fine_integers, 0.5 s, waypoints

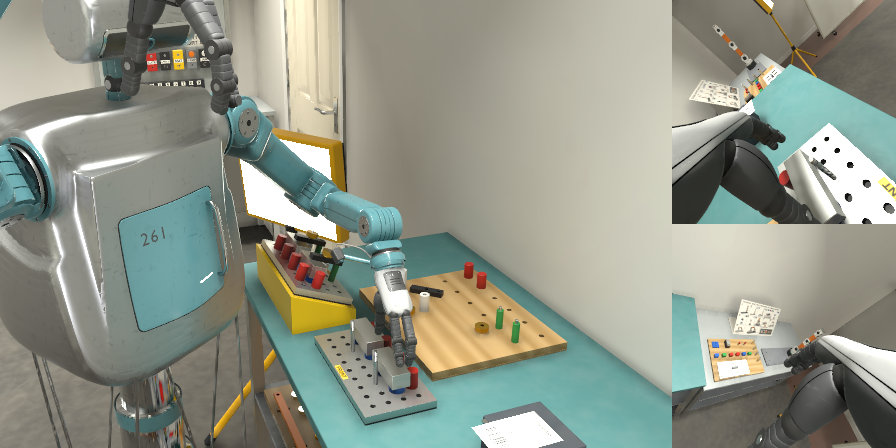R 452 -281 661, 0 0 -100, 100 0 0, 96, tips 15 -12 123, 21 106 124, 4 106 125. L 383 254 99, -1 -3 -100, -80 61 -1, 96, tips 15 11 123, 24 -105 125, 7 -105 125. Base. Camera 896 -704 767, -51 78 -37, 84 54 -2
45247,-28054,66069,-22198,-22207,-17,9600,1501,-1200,12308,2122,10562,12426,404,10631,12533,38275,25443,9919,13835,-27957,368,9600,1511,1106,12337,2370,-10493,12460,678,-10510,12540,0,0,0

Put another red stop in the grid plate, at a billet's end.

45232,-28044,66061,-22198,-22207,-18,9600,1500,-1198,12309,2123,10560,12426,403,10630,12534,38344,31707,13291,15788,-26937,393,6793,1532,-826,12455,2358,-8851,12541,673,-8790,12537,9,-1,1
